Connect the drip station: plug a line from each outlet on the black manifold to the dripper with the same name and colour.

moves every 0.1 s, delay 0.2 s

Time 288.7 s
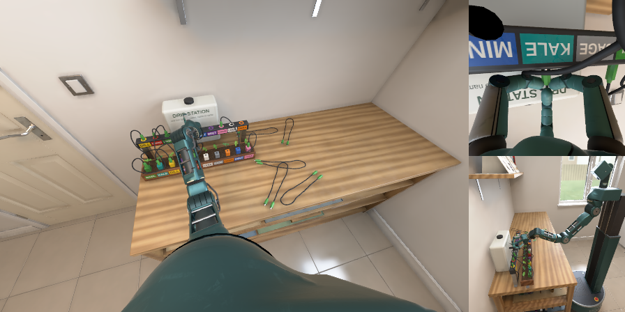C551 R437626412453531583418449473006t500486638i511506637m494503631e472623302

R506519491
R505523495t500515489i479488483m503498499
R504527498
R503528500
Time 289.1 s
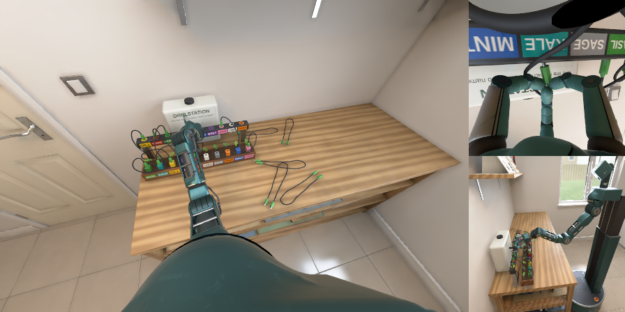C550 R438624410453528583419449471000t500489637i511506637m498501627e473625301

R503528500
hold
hold
R502528501
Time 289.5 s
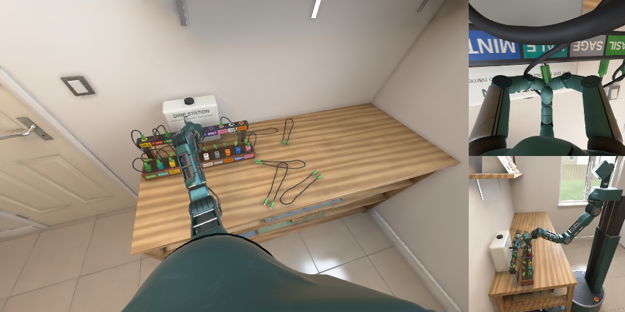C550 R438625410453527584419449471000t500489637i510506637m499501627e473625301

R501528502
R501528502
R501528503
hold
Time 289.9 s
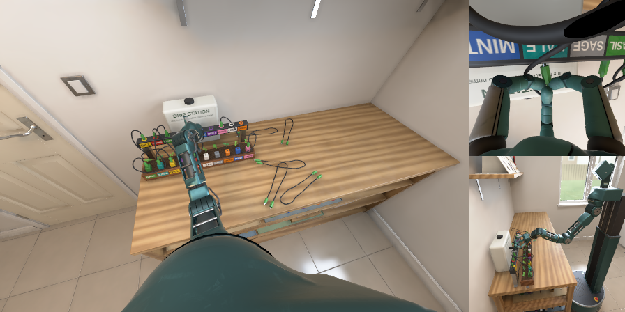C550 R437625411453528584419449471000t500489637i510506637m499501627e473625302

hold
hold
R502529502
R502531502
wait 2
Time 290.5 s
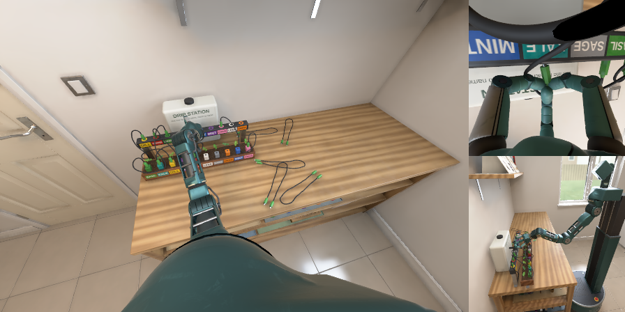C550 R437625411453528584419449471000t500489637i510506637m499501627e473625302

R503528501
R504524500
R505522500
R506521499
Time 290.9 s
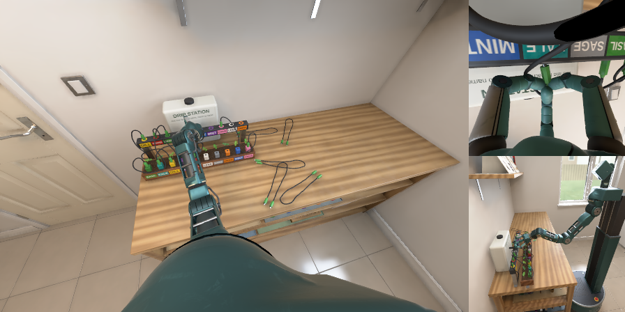C550 R437625411453528584419449471000t500489637i510506637m499501627e473625302

R506523499
R504526500
R502524500t500513491i483490486m501499502
R502526500t500510493i486492490m498501504
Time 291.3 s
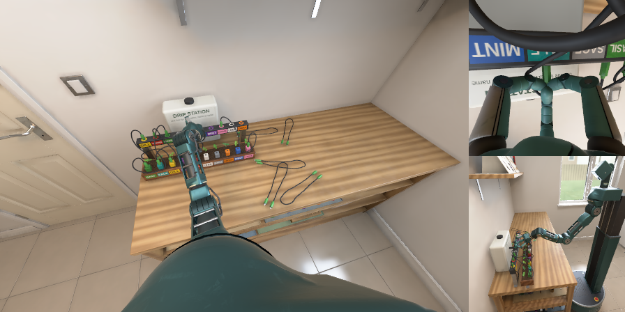C550 R439625410453529583419449472000t500491637i508505637m499500626e474625301

Rt500508495i489494493m496503506
Rt500505496i492496495m493504508
hold
hold
R501518501
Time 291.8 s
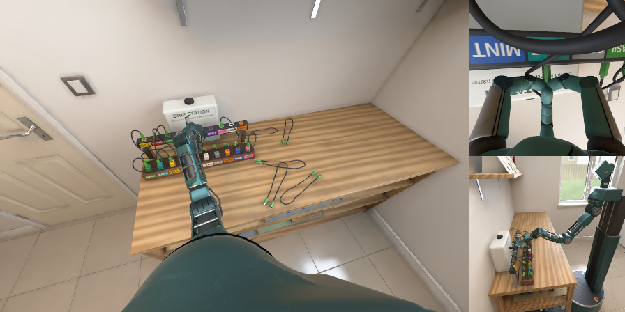C550 R439625410453528584419449471000t500490638i508505638m498501626e474626301

R500510501
R499505501
R499501500t500505497i493496496
R499500500t500501497i497498496m491505508
Rt500495498i504502498m487507509
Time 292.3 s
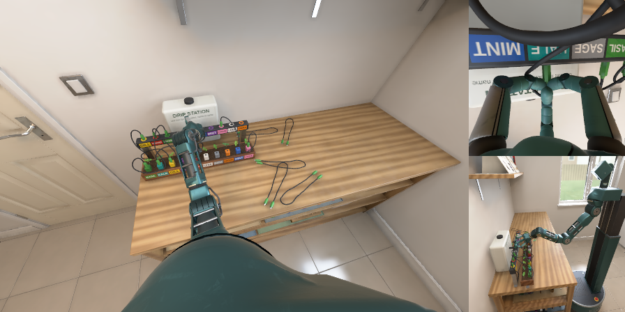C550 R439625409453531583418449473000t500490638i508505638m498501627e473625301

Rt500490499i508505498m485509509
Rt500491500i508505499m486508508
Rt500492500i507504500m487507507
Rt500494500i503502500m489506506
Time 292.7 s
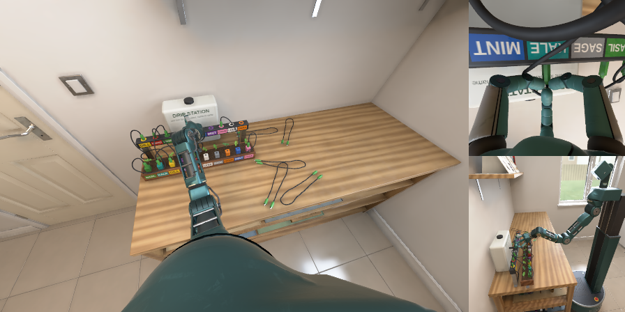C550 R439625408454532583418449473008t500486636i512507636m492505631e473625300

Rm490506506
R500499501
R501497498m492505505
R503495495m492505505
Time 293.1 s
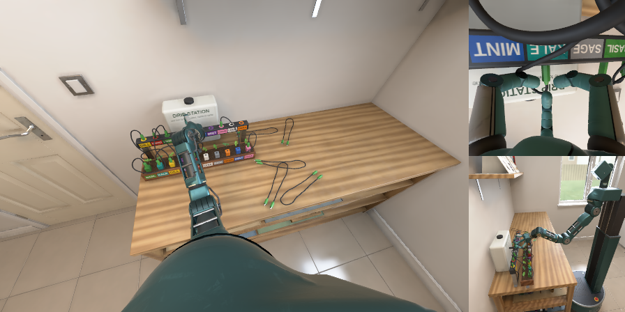C550 R439625408453532582418449473024t500478636i518510636m484509635e473625300

R506491490t500500501i499500500m497501502
R509486486t500505498i495497497m509495495
R510476484t500509496i490494494m516491490
R510468484t500501500i499499500m504498497
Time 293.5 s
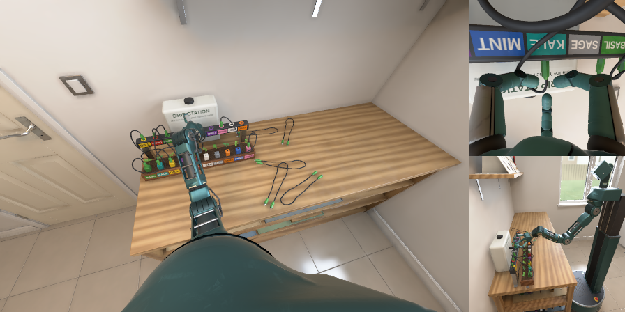C550 R440623406453532582418449473031t500477636i518510636m476514640e474626299

R509464484i504502503m498501502
R508465485
R505478491
R502493497
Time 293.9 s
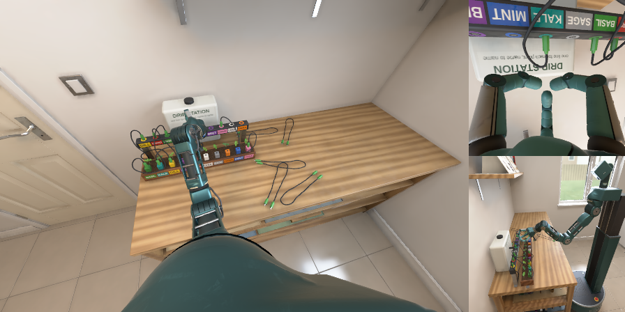C550 R445611399454532583418449473018t500481635i514508635m485509635e475626299

hold
hold
R505500480t500495500i505503500m495503500
R511500459t500489501i510506500m490506500
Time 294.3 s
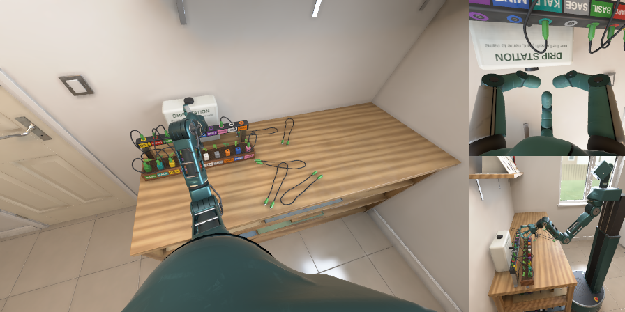C550 R446605396453532582418449473023t500480636i517510637m483510637e474625301

R515501446500500499500t500486504i514508505m487508505
R517502444500499498500t500488507i511506507m489506507
R523510448498498495500
R529519455496496491500
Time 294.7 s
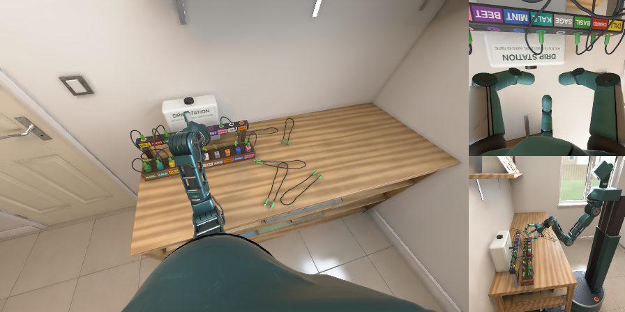C550 R451605379454532583418450473048t500467639i528516639m472516639e476631294

R535529467494493485500
R540536477493490481500
R542538482492489479500
R542537482491490480500
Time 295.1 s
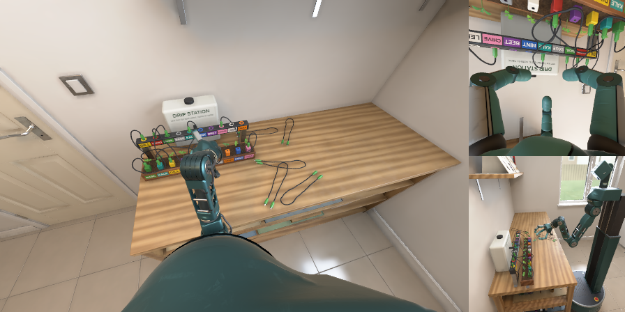C550 R464615362454545577412463469058t500463643i532519643m468519644e483639282

R543535481490490480500
R543534479490489480500
R544533479490489481500
R545532478489489481500
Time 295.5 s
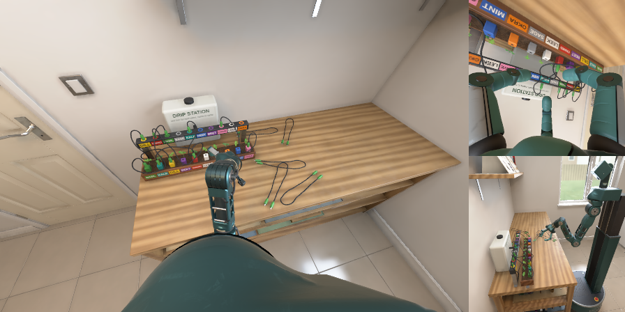C550 R482631354459567562410484459058t500463643i532519643m468519644e492643274

R546529479489488481500
R547527479489488482500
R549525480489488483500
R549523480489488483500
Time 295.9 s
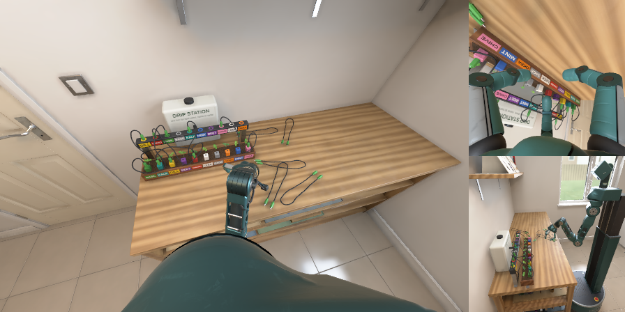C550 R502644344471585544417500444058t500463643i532519643m468519644e497645267

R548521481489488484500
R544518483491489487500
R534515487493492490500
R524514490495495492500
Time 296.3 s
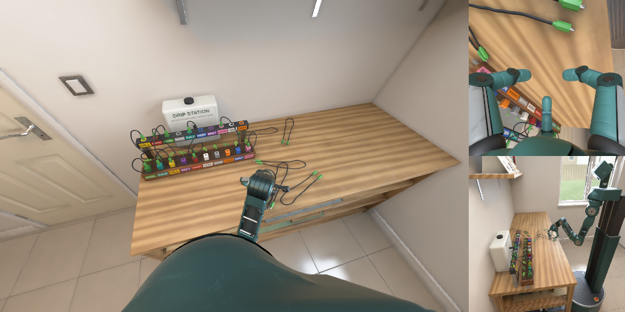C550 R522654335485595526429508430058t500463643i532519643m468519644e501645263

R515515494497497495500
R509517496498498497500
R503512498
hold
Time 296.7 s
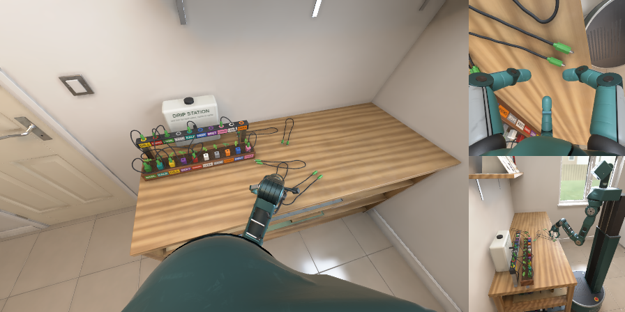C550 R532661331492598519435510424058t500463643i532519643m468519644e502646261

R500500500
hold
R500501500
R498509499
R497517497500501500500
R498518497
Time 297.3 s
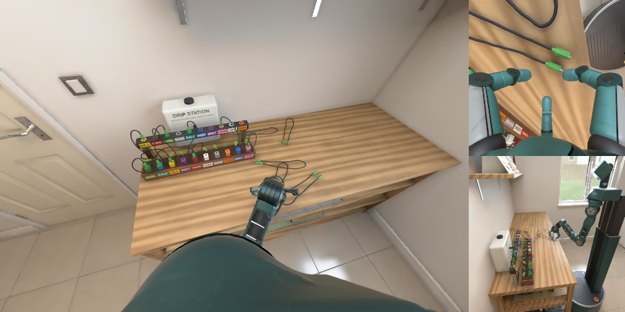C550 R533663331493598518436510424058t500463643i532519643m468519644e501646259

R499515499
R500511500
R500507501
R497504503
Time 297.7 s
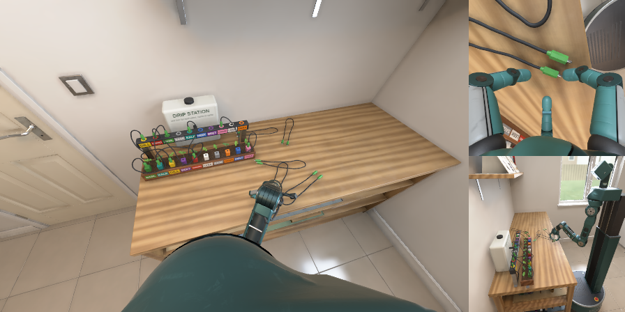C550 R532670330493598518435510424058t500463643i532519643m468519644e499647255

R494502506
R492500508
R492500509
R493500509
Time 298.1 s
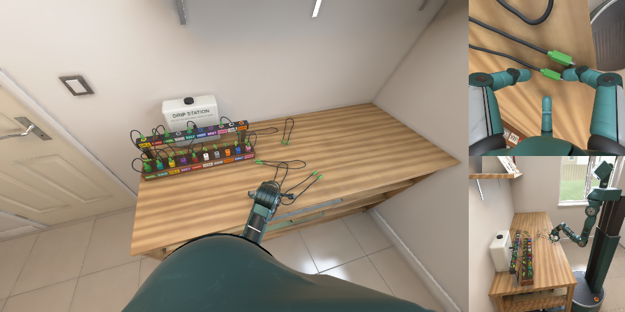C550 R531672331493598518435510424058t500463643i532519643m468519644e498647254

R494499508t500502497i498499496m502499496
R496494504t500503499i497498499m503498499
R499489501t500507497i492495497m508495497
R501489500498500499500t500511496i486492495m514492495
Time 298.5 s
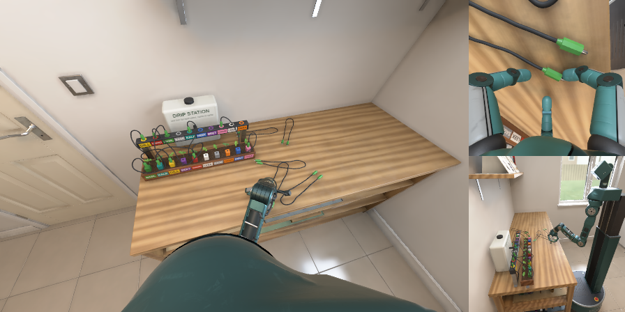C550 R528672335493598518435510424057t500463643i532518643m468518643e499647256

R501493499496499499500t500500497i498499495m502499495
R501496500495498498500t500503497i498499497m502499497
R501498499495498498500t500504498i496498499m504498499
R501498499495498498500t500507499i495497500m505497500
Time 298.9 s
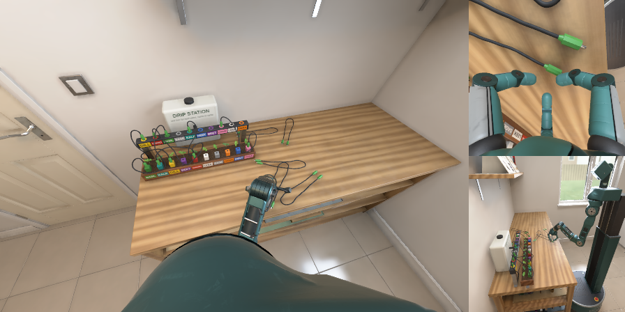C550 R528668335494599516436508424035t500472638i521512638m479512638e500646260

R501498498495498498500t500506500
R502498497495498498500t500504498i497498497m504498497
R502498497494498498500t500508495i491495493m510494493
R503499497494498498500t500502500i499500500m501500500
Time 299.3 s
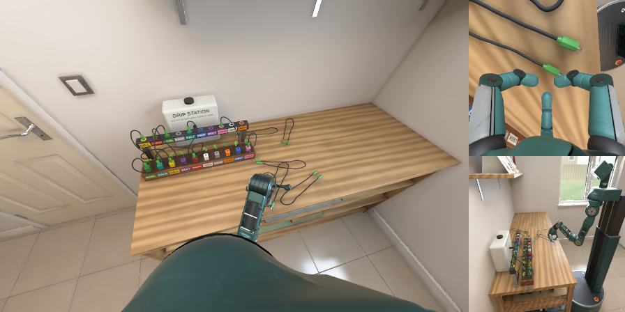C550 R528667334497600508438505421028t500477637i519511637m481511637e501645263

R503499497495499498500t500502500i496498499m504498499
Rt500498503i504502504m495503504
R500499499t500498501
Rm496502502
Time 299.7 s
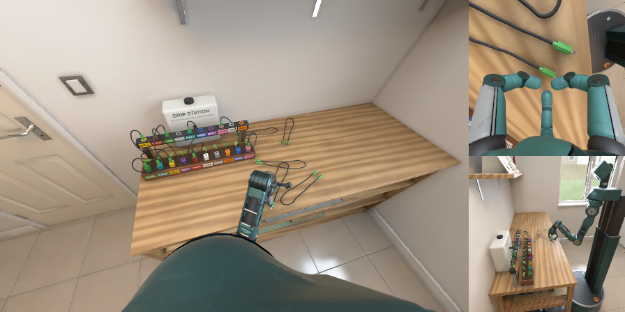C550 R529666333500600500440500420018t500481635i515508634m486508634e501645266

hold
R501502501
R506509504500498500500
R510517508
